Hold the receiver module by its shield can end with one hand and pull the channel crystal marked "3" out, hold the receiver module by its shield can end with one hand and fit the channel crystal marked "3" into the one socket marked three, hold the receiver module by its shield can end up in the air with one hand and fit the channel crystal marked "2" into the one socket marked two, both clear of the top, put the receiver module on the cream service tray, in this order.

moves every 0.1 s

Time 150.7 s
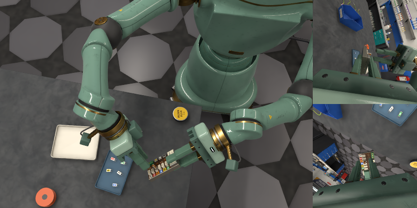C567 R495690290549576457480558579024e468675380 L512693289415537462449426543019e616703345

R481503509492478518500
R483511508491471522500
R484514508491467524500
R485515508492465523500
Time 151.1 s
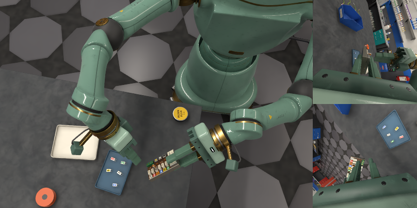C567 R488694294540585466433552553024e469675379 L512694289415537462449426543019e616703345

R485516508492464522500
R484515508493463521500
R484515508495462521500
R485514508497462520500
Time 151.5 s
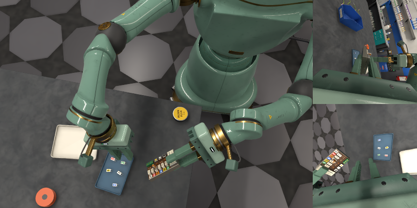C567 R481701297528593477405530504024e471676377 L512693289415537462449426543019e616703345

R485514508498461519500
R484514508499460517500
R484515508500460516500
R484514508501460515500
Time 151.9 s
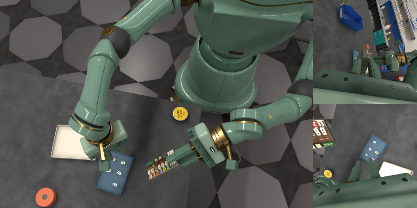C567 R474708300515598488414506449024e474678374 L512694289415537462449426543019e616703345

R485514508503460514500
R486516508504461512500
R488518507505465510500
R493524504504473507500
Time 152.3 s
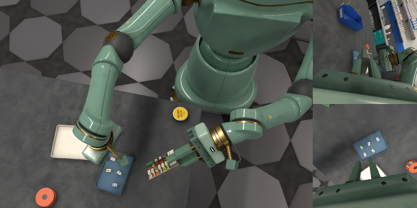C567 R469715302502600498452499412024e476681372 L512694289415537462449426543019e616703345

R500530501503483504500
R504530499501492502500
R505523499
R504514500
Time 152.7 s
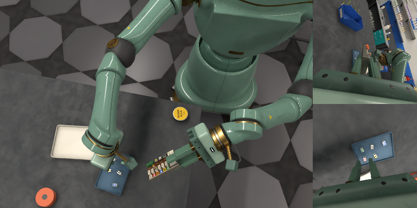C567 R470726302500600500462500408024e477688372 L512694289415537462449426543019e616703345

R502505500
hold
R501499500500500500500
R501499501
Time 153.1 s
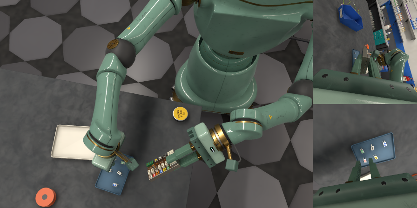C567 R470727302500600500461500408024e477689372 L512693289415537462449426543019e616703345

R500499501
hold
hold
hold
R495506504500500500497
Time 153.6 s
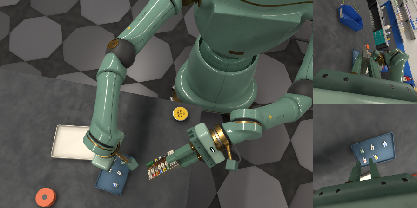C567 R470727302500600500462500408024e477689372 L512694289415537462449426543019e616703345

R491513506500501500496e493504507
R491515506
R495512503500500500497
R499509502
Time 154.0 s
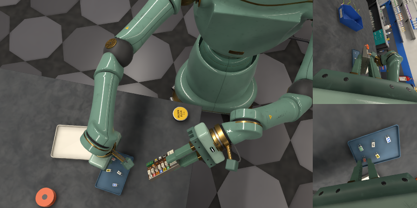C567 R467734303500600500461500408017e475691374 L512694289415537462449426543019e616703345

R500505501
R500501501
hold
hold
R500500500500500500497
